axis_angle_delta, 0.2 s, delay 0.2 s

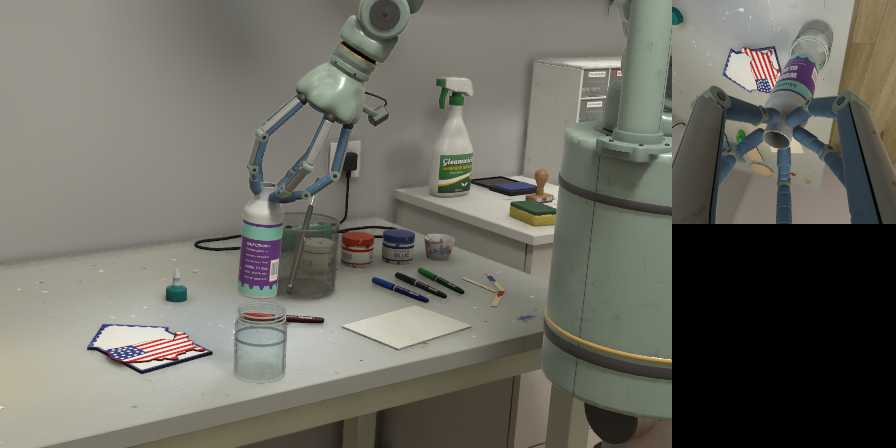R 337 412 267, 28 39 -88, -60 79 15, 25, tips 0 -17 188, 12 -4 186, 9 12 188, -15 20 190, -25 -8 191. Camera -903 1176 602, 79 -56 -25, -56 -82 5

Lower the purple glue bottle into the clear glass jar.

position: 0.0 -0.1 -0.9; rotation: -0.78 0.62 0.00 2.4; gripper: 1.0; thumb: 0.0 0.3 -0.1; index: 0.0 0.0 0.0; middle: -0.3 -0.2 -0.1; ring: 0.8 -1.2 -0.4; little: 1.5 0.6 -0.5
